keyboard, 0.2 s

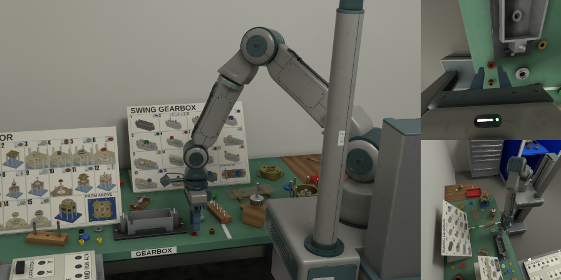R -28 808 1402, 0 100 0, -23 0 97, 30. Base. Camera 846, 1 36 93, 100 -2 0

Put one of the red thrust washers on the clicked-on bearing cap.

> a1 f13 w1
